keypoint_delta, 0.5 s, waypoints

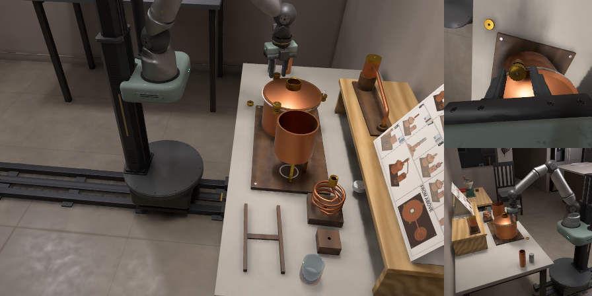R 215 711 1221, 0 100 0, 97 0 22, 39. Base. Camera 1596, 1 67 75, 100 -1 0

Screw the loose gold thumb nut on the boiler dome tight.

R500500500520500495478500505
